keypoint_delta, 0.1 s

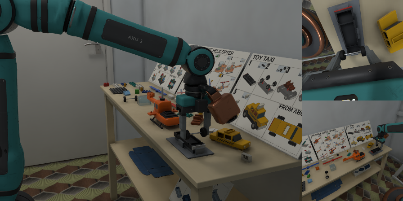R 130 340 884, 0 100 0, 94 0 35, 69. Camera 1202, 0 26 97, 100 2 0

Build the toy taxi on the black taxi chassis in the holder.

R499506501510501504494500496
